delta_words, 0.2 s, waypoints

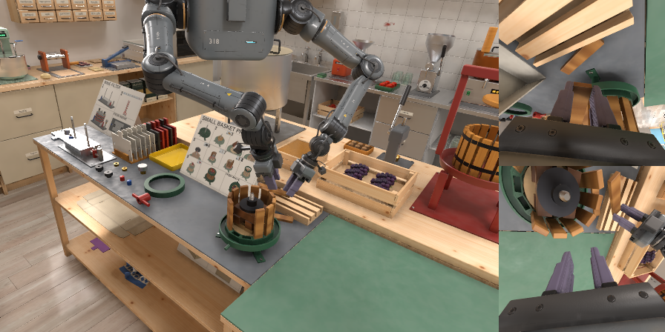R 107 543 943, 32 90 30, 25 -39 89, 30. L 191 692 1133, -48 86 -19, 24 -9 -97, 29. Base. Camera 817, 3 46 89, 100 -5 0

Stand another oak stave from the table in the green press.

R right 18 up 10 away 14 tipaway 12 cw 12 tipright 2 L right 20 up 33 near 30 tipnear 4 ccw 16 tipleft 12 close 29 B500500500
